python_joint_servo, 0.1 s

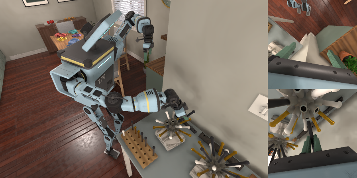R joints 91 10 -74 43 67 -62 12, 723 -103 1044, 50 20 -85, -36 93 0, 10. L joints -12 128 40 120 126 -82 48, 340 291 1216, 0 0 -100, 0 100 0, 110. Torso joints 508. Base. Camera 678 -714 1742, -34 69 -64, 92 39 -6
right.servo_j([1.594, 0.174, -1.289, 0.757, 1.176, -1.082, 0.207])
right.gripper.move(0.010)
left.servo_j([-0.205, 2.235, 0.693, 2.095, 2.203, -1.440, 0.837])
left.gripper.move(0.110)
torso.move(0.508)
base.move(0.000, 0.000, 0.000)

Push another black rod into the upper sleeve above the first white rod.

right.servo_j([1.580, 0.196, -1.293, 0.801, 1.164, -1.079, 0.230])
right.gripper.move(0.000)
left.servo_j([-0.205, 2.234, 0.693, 2.096, 2.203, -1.440, 0.837])
